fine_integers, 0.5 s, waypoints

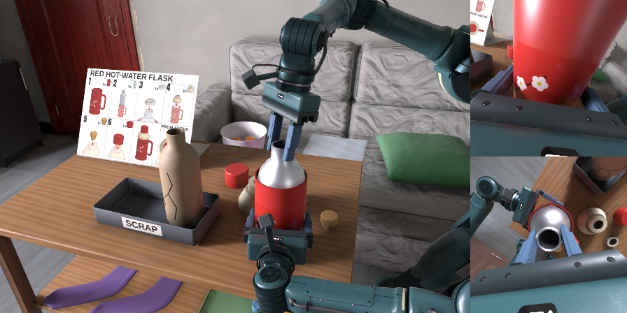R 527 -27 259, 17 9 -98, 48 -88 0, 41. L 525 -31 90, -18 -98 -6, -98 18 -1, 105. Base. Camera 620 603 596, -1 -88 -48, -100 3 -4
52694,-2676,25864,-29817,-7612,-2901,4124,52458,-3131,9040,11051,-13394,10531,10493,0,0,0

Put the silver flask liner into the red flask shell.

52638,-2624,24522,-29873,-7530,-2935,6924,52472,-3167,9039,11062,-13402,10539,9531,1,-1,-1
